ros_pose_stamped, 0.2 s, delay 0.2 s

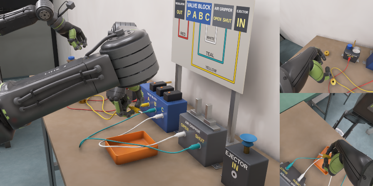R 463 -164 155, 45 -20 -87, -89 -5 -45, 2, tips 17 34 106, 18 57 108, 7 45 63, -10 43 56, -22 42 51. L 566 356 231, 26 -34 -90, -80 -60 0, 13, tips 17 -27 106, 17 -67 107, 7 -44 74, -10 -40 66, -21 -39 60. Base. Camera 8 -782 508, 56 74 -36, 80 -60 0
right_pose: {position: {x: 0.4626, y: -0.1635, z: 0.1553}, orientation: {x: -0.683, y: 0.684, z: -0.239, w: 0.092}}
right_gripper: {position: 0.0017}
right_thumb: {thumb_x: 0.0173, thumb_y: 0.0345, thumb_z: 0.1060}
right_index: {index_x: 0.0185, index_y: 0.0570, index_z: 0.1076}
right_middle: {middle_x: 0.0068, middle_y: 0.0453, middle_z: 0.0631}
right_ring: {ring_x: -0.0098, ring_y: 0.0427, ring_z: 0.0565}
right_little: {little_x: -0.0218, little_y: 0.0416, little_z: 0.0512}
left_pose: {position: {x: 0.5663, y: 0.3561, z: 0.2310}, orientation: {x: 0.873, y: -0.436, z: 0.196, w: 0.099}}
left_gripper: {position: 0.0131}
left_thumb: {thumb_x: 0.0175, thumb_y: -0.0270, thumb_z: 0.1065}
left_index: {index_x: 0.0173, index_y: -0.0666, index_z: 0.1073}
left_middle: {middle_x: 0.0065, middle_y: -0.0436, middle_z: 0.0743}
left_ring: {ring_x: -0.0099, ring_y: -0.0403, ring_z: 0.0662}
left_little: {little_x: -0.0210, little_y: -0.0388, little_z: 0.0598}
base: {forward: 0.0000, left: 0.0000, turn_left: 0.000}

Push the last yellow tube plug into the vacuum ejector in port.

right_pose: {position: {x: 0.4556, y: -0.2457, z: 0.1552}, orientation: {x: -0.814, y: 0.507, z: -0.266, w: 0.098}}
right_gripper: {position: 0.0000}
right_thumb: {thumb_x: 0.0191, thumb_y: 0.0482, thumb_z: 0.0985}
right_index: {index_x: 0.0214, index_y: 0.0442, index_z: 0.0998}
right_middle: {middle_x: 0.0068, middle_y: 0.0448, middle_z: 0.0631}
right_ring: {ring_x: -0.0099, ring_y: 0.0425, ring_z: 0.0566}
right_little: {little_x: -0.0215, little_y: 0.0417, little_z: 0.0514}
left_pose: {position: {x: 0.5661, y: 0.3562, z: 0.2309}, orientation: {x: 0.873, y: -0.436, z: 0.196, w: 0.099}}
left_gripper: {position: 0.0132}
left_thumb: {thumb_x: 0.0167, thumb_y: -0.0271, thumb_z: 0.1065}
left_index: {index_x: 0.0172, index_y: -0.0673, index_z: 0.1080}
left_middle: {middle_x: 0.0057, middle_y: -0.0436, middle_z: 0.0742}
left_ring: {ring_x: -0.0099, ring_y: -0.0404, ring_z: 0.0657}
left_little: {little_x: -0.0211, little_y: -0.0392, little_z: 0.0594}
base: {forward: 0.0001, left: 0.0000, turn_left: 0.000}
